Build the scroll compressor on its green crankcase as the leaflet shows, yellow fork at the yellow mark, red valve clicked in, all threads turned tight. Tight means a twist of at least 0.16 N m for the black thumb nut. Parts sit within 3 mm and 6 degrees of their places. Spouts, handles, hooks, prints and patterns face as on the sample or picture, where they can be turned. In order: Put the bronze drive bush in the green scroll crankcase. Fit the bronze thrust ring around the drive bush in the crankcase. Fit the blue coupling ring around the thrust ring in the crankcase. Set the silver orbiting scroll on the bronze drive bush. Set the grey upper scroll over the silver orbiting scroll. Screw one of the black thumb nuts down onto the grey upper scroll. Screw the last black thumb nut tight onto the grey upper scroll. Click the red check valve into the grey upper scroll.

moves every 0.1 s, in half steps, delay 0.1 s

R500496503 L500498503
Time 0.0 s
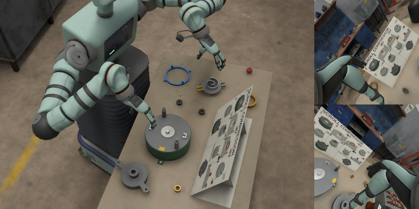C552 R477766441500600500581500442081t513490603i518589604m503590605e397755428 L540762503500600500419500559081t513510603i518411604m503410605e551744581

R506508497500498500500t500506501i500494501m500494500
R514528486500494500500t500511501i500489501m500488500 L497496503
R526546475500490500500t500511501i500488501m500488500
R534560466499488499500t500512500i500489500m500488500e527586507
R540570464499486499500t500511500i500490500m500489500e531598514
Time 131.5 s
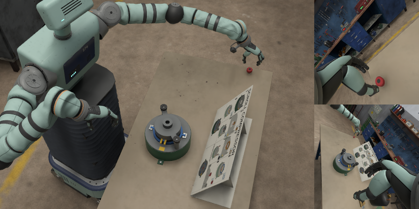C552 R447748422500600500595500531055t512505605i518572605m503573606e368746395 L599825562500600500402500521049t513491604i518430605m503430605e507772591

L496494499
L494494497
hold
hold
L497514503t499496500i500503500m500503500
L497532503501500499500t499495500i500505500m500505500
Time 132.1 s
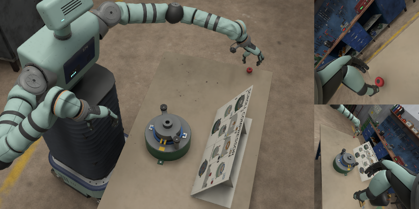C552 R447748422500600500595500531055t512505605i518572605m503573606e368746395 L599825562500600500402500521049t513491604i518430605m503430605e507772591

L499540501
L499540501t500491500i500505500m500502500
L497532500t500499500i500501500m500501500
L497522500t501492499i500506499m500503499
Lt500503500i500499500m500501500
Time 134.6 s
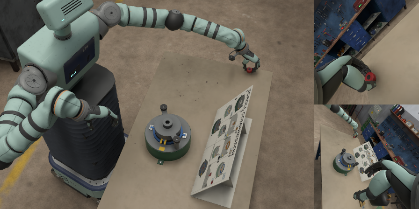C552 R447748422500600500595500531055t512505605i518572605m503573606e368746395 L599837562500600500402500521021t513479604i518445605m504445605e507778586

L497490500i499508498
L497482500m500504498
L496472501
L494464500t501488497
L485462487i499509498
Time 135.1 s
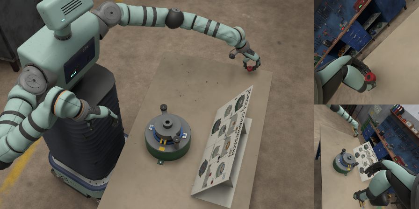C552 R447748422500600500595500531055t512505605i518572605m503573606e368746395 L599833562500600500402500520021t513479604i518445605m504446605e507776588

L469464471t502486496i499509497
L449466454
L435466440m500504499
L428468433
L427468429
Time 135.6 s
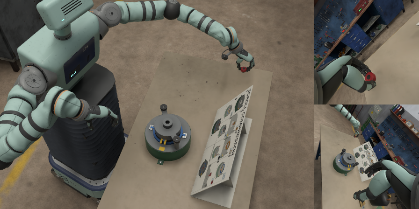C552 R447748422500600500595500531055t512505605i518572605m503573606e368746395 L587825551501600501402501520021t513479604i518445605m504445605e504772598

L427470429e501486504
L427472429e504488496
L428472427e507494487
L428470427
L427472429
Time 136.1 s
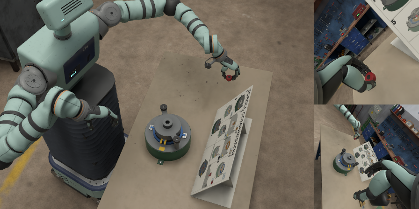C552 R447748422500600500595500531055t512505605i518572605m503573606e368746395 L567817531501600501402501520021t513479604i517445605m504445605e504769601

L427470429499500501500
L427472429
L430472429
L430470429
L428470430
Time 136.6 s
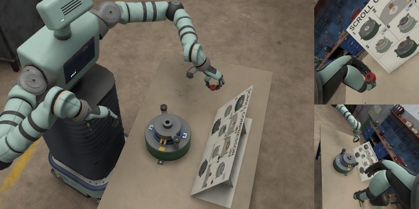C552 R446748422500600500595500531055t512505605i518572605m503573606e368746395 L547810512501600500402501520021t513479604i517445605m504445605e508769592

L428472430
L428472430
L428470430t500487496i500510497
L430470432
L430472432
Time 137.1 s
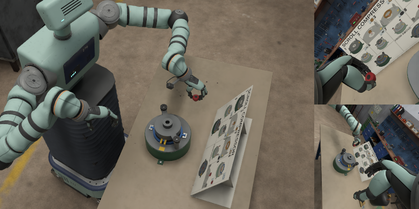C552 R446748422500600500595500531055t512505605i518572605m503573606e368746395 L527803492501600500402501520021t513479604i518445605m504445605e511768574

L428472430
L428474430
L430476432
L434480439
L441486446
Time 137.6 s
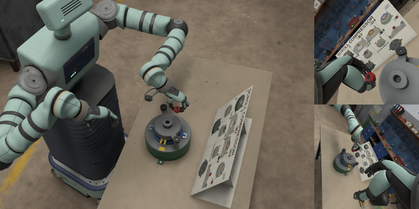C552 R446748422500600500595500531055t512505605i518572605m503573606e368746395 L507797473501600500402501520021t512479604i518445605m504445605e510760550

L458500460
L473510476
L486508491
hold
hold
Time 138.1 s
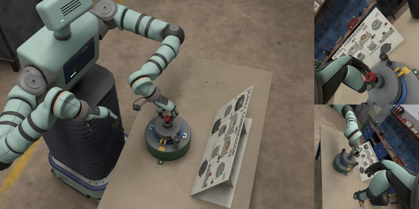C552 R446748422500600500595500531055t512505605i518572605m503573606e368746395 L498798465500600500402500520021t512479604i518445605m504445605e506758538

hold
hold
Lt502487497m500505498
L501496504
hold
L500498506
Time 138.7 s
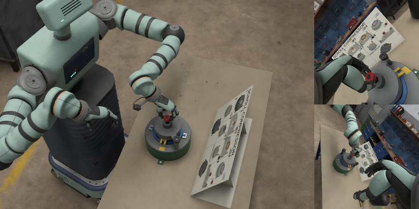C552 R446748422500600500595500531055t512505605i518572605m503573606e368746395 L499798465500600500402500520021t513479604i518445605m503446605e506758538

L499498504
hold
hold
L499502501t502477493i499515495m500507497
L500506500t504467485i499523490m501511495
L500508500t504466485m501512495
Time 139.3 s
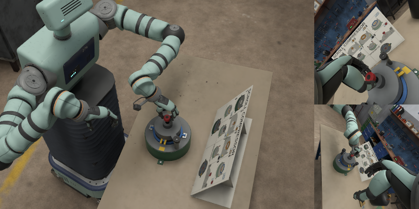C552 R446748422500600500595500531055t512505605i518572605m503573606e368746395 L499799465500600500402500520020t513479604i518445605m503446605e506758538

L500508503t504466485i500525490m501513495
L500508503t503465484m501512495e497520500
L500506503t501465484i504524490
L499508504
L497512503
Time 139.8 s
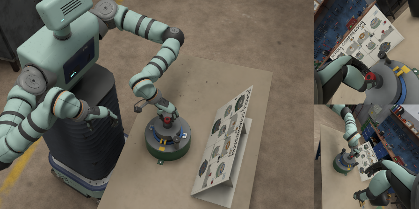C552 R446748422500600500595500531055t512505605i518572605m503573606e368745395 L499802465500600500402500520019t515478604i516446605m503447605e505761538

L497514503
L497516503
L497516503
L497520503
L497524503
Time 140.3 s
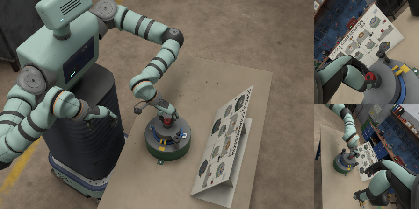C552 R446747422500600500595500531055t512505605i518572605m503573606e368745395 L499804465501600499402501520019t514478604i515446605m503447605e505763539

hold
L499518501
L499510501
L497504503
L497498503
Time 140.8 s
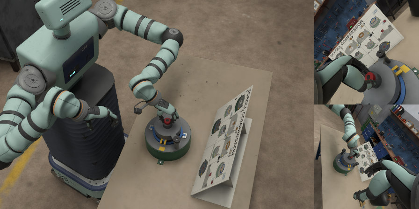C552 R446748422500600500595500531055t512505605i518572605m503573606e369746395 L499804465501600499402501520019t514478604i515446605m503447605e505763538

hold
hold
L497496503t502473489i502519493m501509496
Lt500490498i501507499m500503499
Lt500501500i499500500m500499500
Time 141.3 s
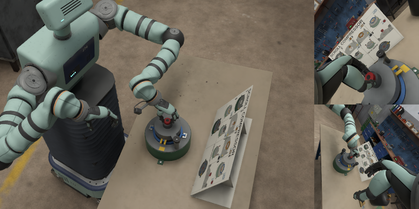C552 R446748422500600500595500531055t512505605i518572605m503573606e368746395 L499804465500600500402500520019t514478604i515445605m503447605e505763538

L499496501t500501500i499499500m500499500
L499492501t500502500i499499500m500498500
L497486503t500502500i499498500m500498500
L497476503t500505499i499495499m500494499
L499468504t499509500i501488499m501488499
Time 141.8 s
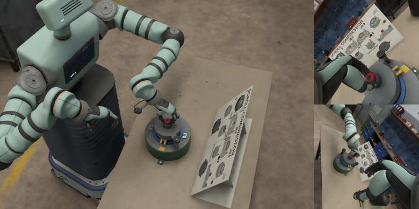C552 R446748422500600500595500531055t512505605i518572605m503573606e368745395 L499803465500600500402500520025t514481604i515443606m503444605e505761538

L500456503t499513500i502484500m501484500
L500444503t499516500i502482500m500482500
L500436503t499517500i502482500m500482500e500464497
L500432503t500517499i501485499m500484500e499462496
L499434504m500489500e497458497
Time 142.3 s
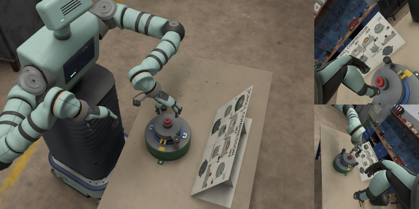C552 R446748422500600500595500531055t512505605i518572605m503573606e368745395 L499790465500600500402500520063t513498604i517422605m503423605e506752538

L497442503t500506499e496454499
L499464501e496470499
hold
hold
hold
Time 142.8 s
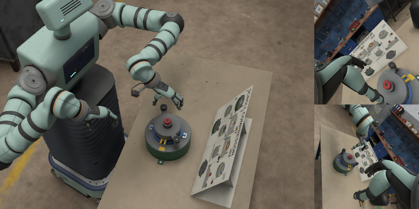C552 R446748422500600500595500531055t512505605i518572605m503573606e368745395 L499778464500600500402500520081t513509603i517412604m503412605e505742538

L499498504
hold
hold
hold
hold
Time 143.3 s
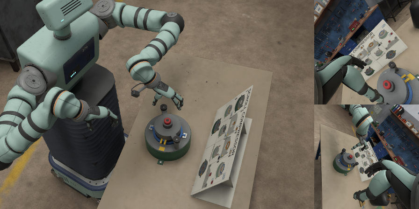C552 R446748422500600500595500531055t512505605i518572605m503573606e368745395 L499779465500600500402500520081t513509603i517412604m503412605e505742538

hold
hold
hold
hold
hold
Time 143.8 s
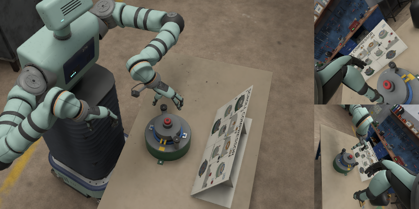C552 R446748422500600500595500531055t512505605i518572605m503573606e368746395 L499779465500600500402500520081t513509603i517412604m503412605e505742538

done
